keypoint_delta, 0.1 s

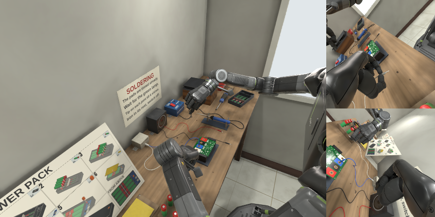R 98 531 736, -51 86 -7, -53 -37 -76, 0, tips 25 44 80, 17 46 124, 6 44 75, -10 40 66, -22 39 60. L 63 625 477, -2 100 8, -68 5 -73, 0, tips 18 -37 106, 19 -52 108, 7 -45 63, -10 -43 57, -22 -41 51. Base. Camera 1487, -4 56 83, 100 7 0

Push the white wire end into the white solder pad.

R500500500500500500500500500t500500499i498502500m500500500r500499500l500500500 L517487497476494530477493529t502490494i502509494m500500500r500500500l500500500
